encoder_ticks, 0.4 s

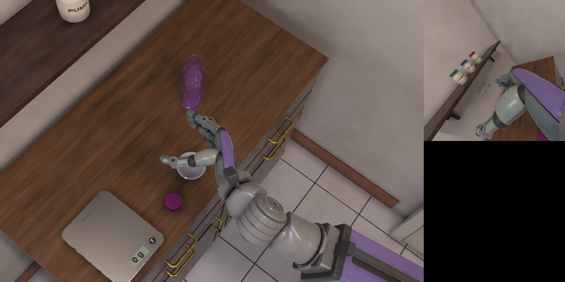R joints -19 112 7 -50 -56 135, 695 93 467, 93 27 -25, 24 -96 -14, 93, tips 15 -10 122, 21 103 119, 4 105 123, -13 105 119, -28 102 98. Torso joints 655. Camera 430 435 1335, 22 -39 -90, -79 -61 7
1834,3324,7,1484,1415,3584,93,15,-10,122,21,103,119,4,105,123,-13,105,119,-28,102,98,655

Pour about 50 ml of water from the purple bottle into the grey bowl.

1968,3225,7,1580,1618,3497,93,15,-10,122,21,103,119,4,105,123,-13,105,119,-28,101,98,655
